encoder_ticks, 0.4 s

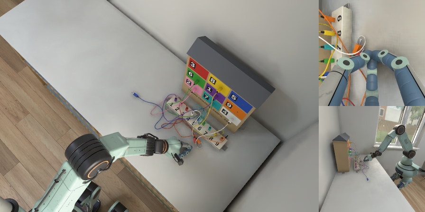R joints 14 28 116 -130 28 -22, 531 -246 22, 54 -54 -65, -45 46 -76, 0, tips 0 -6 149, 5 3 148, -5 3 149. Torso joints 166. Base. Camera 191 -310 1284, 32 21 -92, 58 -81 1
2212,2367,3365,564,2369,1793,0,0,-6,149,5,3,148,-5,3,149,166,0,0,2048

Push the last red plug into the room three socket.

2245,2345,3422,373,2364,1913,1,0,-5,147,3,2,147,-3,2,147,166,0,0,2048
